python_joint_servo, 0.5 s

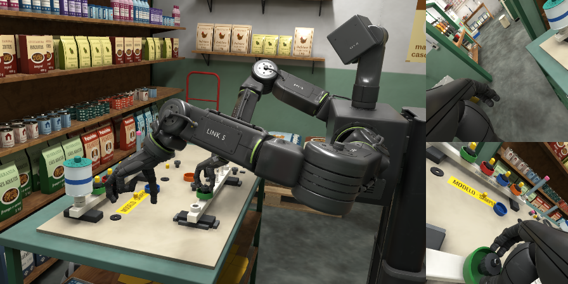R joints 115 13 -132 111 67 -68 129, 502 -69 104, -1 0 -100, 90 -44 -1, 36, tips 12 14 104, 20 62 105, 5 62 105, -8 34 50, -18 34 45. L joints 126 76 -116 104 76 -68 42, 529 409 265, 0 0 -100, -98 -21 0, 69, tips 13 2 105, 20 -80 105, 5 -80 105, -8 -33 55, -18 -33 50. Torso joints 756. Base. Camera 207 1061 598, 23 -93 -28, -97 -25 5
right.servo_j([2.009, 0.230, -2.310, 1.940, 1.175, -1.193, 2.258])
right.gripper.move(0.036)
right.move_thumb(0.012, 0.014, 0.104)
right.move_index(0.020, 0.062, 0.105)
right.move_middle(0.005, 0.062, 0.105)
right.move_ring(-0.008, 0.034, 0.050)
right.move_little(-0.018, 0.034, 0.045)
left.servo_j([2.195, 1.335, -2.020, 1.815, 1.331, -1.184, 0.725])
left.gripper.move(0.069)
left.move_thumb(0.013, 0.002, 0.105)
left.move_index(0.020, -0.080, 0.105)
left.move_middle(0.005, -0.080, 0.105)
left.move_ring(-0.008, -0.033, 0.055)
left.move_little(-0.018, -0.033, 0.050)
torso.move(0.756)
base.move(0.000, 0.000, 0.000)

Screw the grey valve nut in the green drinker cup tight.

right.servo_j([1.932, 0.606, -2.265, 1.983, 1.029, -0.542, 1.023])
right.move_thumb(0.013, 0.015, 0.105)
right.move_index(0.020, 0.063, 0.105)
right.move_middle(0.005, 0.063, 0.105)
right.move_ring(-0.008, 0.033, 0.055)
right.move_little(-0.017, 0.032, 0.050)
left.servo_j([2.194, 1.337, -2.021, 1.813, 1.331, -1.182, 0.721])
left.move_thumb(0.013, 0.001, 0.105)
left.move_ring(-0.008, -0.034, 0.055)
